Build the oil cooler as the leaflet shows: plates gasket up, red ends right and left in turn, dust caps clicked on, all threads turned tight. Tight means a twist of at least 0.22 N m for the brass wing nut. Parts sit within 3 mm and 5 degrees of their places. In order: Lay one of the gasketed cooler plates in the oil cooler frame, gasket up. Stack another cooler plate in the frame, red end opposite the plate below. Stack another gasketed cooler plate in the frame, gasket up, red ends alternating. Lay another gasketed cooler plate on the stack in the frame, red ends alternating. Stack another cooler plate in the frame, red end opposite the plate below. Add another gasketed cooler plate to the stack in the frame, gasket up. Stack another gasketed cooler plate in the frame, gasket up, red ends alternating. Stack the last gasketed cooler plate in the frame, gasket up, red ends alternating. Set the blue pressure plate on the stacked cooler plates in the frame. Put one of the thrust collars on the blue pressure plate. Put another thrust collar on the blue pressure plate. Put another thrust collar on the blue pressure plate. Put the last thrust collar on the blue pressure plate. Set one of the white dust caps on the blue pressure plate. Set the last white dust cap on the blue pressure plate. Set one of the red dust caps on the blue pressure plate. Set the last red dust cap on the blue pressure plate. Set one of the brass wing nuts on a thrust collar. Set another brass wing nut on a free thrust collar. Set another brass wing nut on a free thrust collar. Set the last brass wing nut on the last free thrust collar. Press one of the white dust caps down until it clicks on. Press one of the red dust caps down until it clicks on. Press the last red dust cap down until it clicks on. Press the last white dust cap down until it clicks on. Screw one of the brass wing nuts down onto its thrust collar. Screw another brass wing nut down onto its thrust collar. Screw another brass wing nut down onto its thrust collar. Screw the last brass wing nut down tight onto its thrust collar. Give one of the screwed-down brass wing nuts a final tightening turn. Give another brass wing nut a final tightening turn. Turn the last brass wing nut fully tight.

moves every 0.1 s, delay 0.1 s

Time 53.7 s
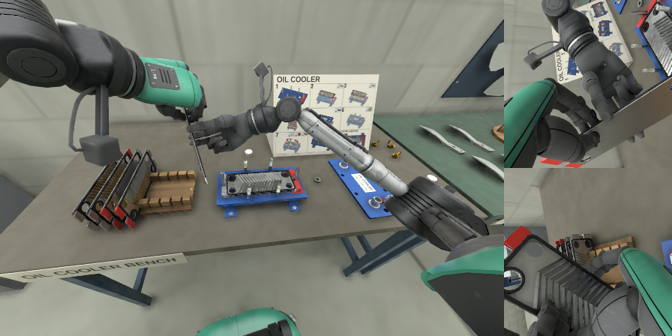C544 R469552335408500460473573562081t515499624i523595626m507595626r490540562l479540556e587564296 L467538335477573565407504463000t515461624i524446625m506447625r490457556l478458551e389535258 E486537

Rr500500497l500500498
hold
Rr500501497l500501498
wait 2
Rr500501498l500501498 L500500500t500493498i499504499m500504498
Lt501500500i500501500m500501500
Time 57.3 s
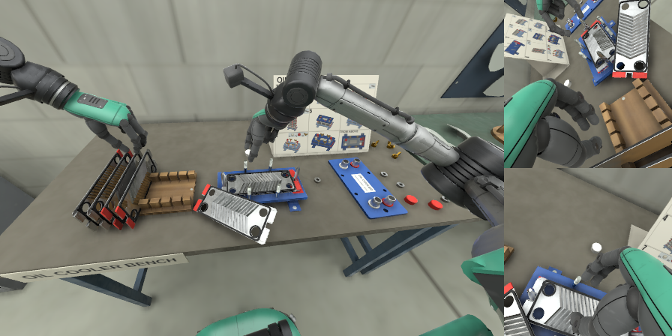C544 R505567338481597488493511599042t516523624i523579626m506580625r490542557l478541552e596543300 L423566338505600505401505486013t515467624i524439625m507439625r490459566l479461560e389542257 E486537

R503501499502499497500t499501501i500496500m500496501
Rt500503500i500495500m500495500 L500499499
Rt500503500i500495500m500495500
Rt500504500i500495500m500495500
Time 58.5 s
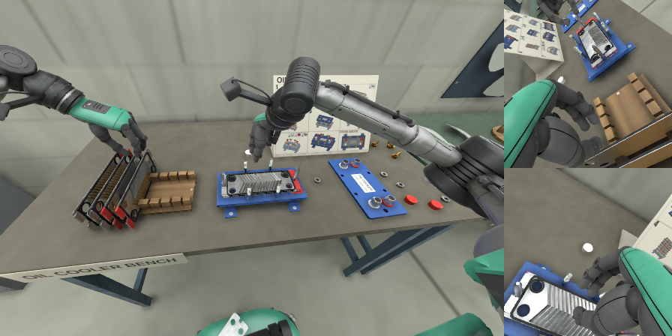C544 R506567338483598489492510599018t515531624i523565625m506563625r490540566l479539560e596543300 L423567339504600505401504486014t515467624i524439625m507439625r490459566l479461560e389542258 E486537

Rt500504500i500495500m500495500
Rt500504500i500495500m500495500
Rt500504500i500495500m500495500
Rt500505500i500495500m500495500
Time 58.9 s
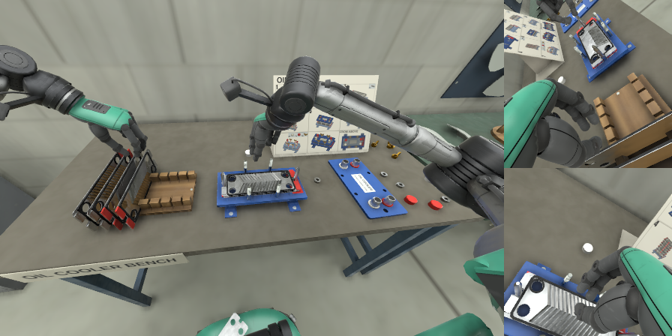C544 R506567338483598489492510599007t515536625i523559626m506557625r490540566l479539560e596543300 L423567339504600505401504486014t515467624i524439625m507439625r490459566l479461560e389542258 E486537

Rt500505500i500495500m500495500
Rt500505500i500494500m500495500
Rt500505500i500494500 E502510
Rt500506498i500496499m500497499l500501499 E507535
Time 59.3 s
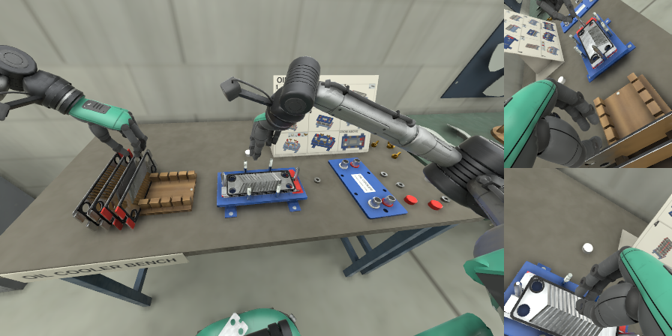C544 R506567338483598489493510599000t515541625i524553626m506551626r490540566l479539560e596543300 L423567339504600505401504486014t515467624i524439625m507439625r490459566l479461560e389542258 E486537

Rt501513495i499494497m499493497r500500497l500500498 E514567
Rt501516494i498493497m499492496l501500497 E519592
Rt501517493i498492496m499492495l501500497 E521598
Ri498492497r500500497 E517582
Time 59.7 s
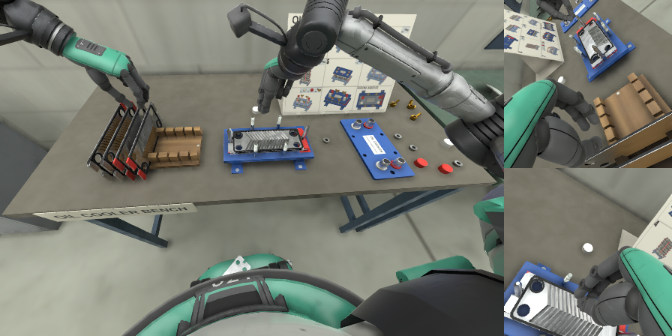C559 R512563342483598490498510600000t516544624i524551625m506550625r491540563l479539557e600538299 L429562348504600505400504492014t515467624i524439625m507439625r490459566l479461560e391537269 E489553

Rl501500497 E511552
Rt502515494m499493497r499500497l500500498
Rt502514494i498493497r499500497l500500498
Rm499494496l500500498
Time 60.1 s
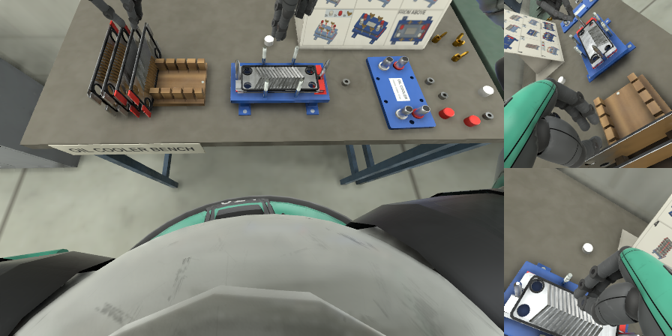C573 R517560347482598491503510599000t516545623i524551625m505549625r490540560l479539554e603535299 L435559357504600504400504497014t515467624i524439625m507439625r490459566l479461560e393535280 E492566

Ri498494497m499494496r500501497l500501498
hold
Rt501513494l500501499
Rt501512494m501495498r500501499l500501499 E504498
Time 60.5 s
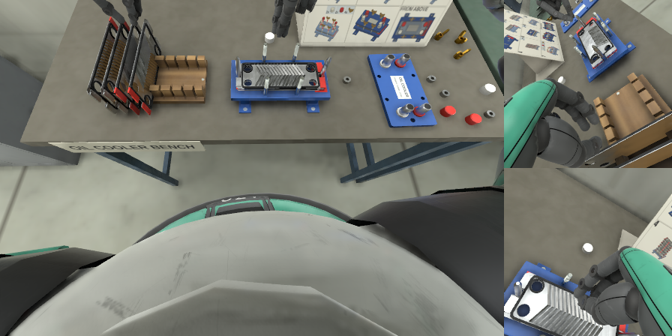C573 R518560347482598491503510599000t516546623i525552625m504548623r490541557l479540552e603535299 L435559357504600504400504497014t515467624i524439625m507439625r490459566l479461560e393535280 E492566

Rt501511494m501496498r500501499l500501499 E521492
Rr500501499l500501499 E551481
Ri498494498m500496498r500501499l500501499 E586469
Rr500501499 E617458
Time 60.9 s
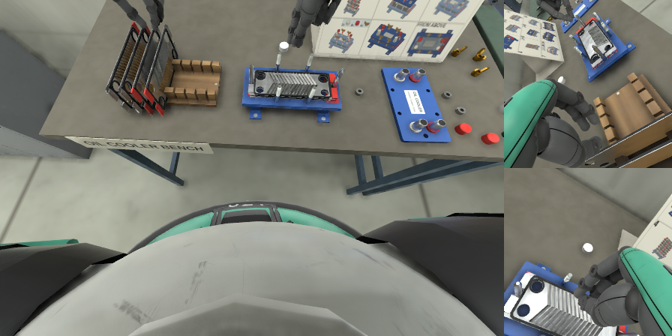C569 R535560341481598494519510598000t516546622i525552625m505548624r490542556l478541551e611536280 L455560364505600504401504513014t515467624i524439625m507439625r490459566l479461560e401535295 E502563

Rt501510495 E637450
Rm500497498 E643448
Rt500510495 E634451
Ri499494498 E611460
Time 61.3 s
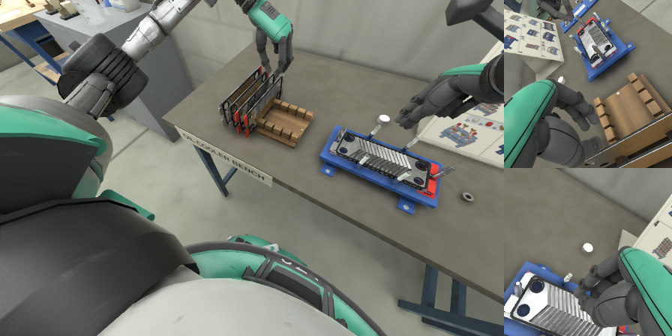C556 R586564301481598505569510571000t516547622i525552625m504547623r490543556l478542551e617539209 L531563364506600500424504565014t515467624i524439625m507439625r490459566l479461560e449538335 E535551

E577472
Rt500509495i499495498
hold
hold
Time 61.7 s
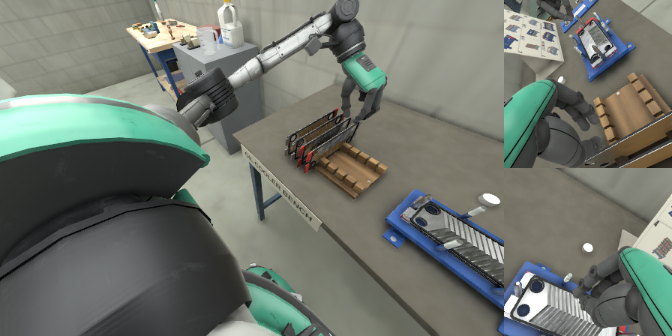C549 R601566275483598510585510551000t516548621i526551625m504548623r490543556l478542551e607541178 L564565350506600499443504582014t515467624i524439625m507439625r490459566l479461560e477540344 E550545

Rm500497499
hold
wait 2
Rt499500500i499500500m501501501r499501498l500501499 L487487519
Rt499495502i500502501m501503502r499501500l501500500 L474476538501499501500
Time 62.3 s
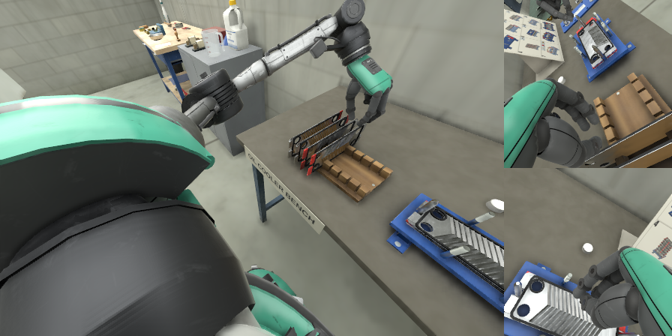C549 R601566275483598510586510551000t515548620i526551625m503547623r490543555l478542551e607541177 L565565350506600499444504583014t515467624i524439625m507439625r490459566l479461560e477540344 E550545

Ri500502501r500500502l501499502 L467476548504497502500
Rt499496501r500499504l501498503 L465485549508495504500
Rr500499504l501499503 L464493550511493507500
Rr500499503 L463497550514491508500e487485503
